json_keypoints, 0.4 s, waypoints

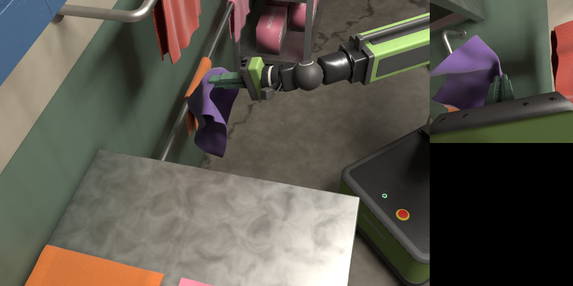R 749 -266 986, 68 -69 -26, 18 -19 97, 5. Camera 1143 637 1914, -24 -59 -77, -87 48 -9
{"arm": {"points": [667.1, -183.5, 1016.9, 746.6, -263.5, 973.9, 751.0, -268.0, 997.8]}}

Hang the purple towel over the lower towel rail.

{"arm": {"points": [666.6, -183.3, 941.9, 746.9, -264.1, 902.7, 750.3, -267.6, 922.1]}}
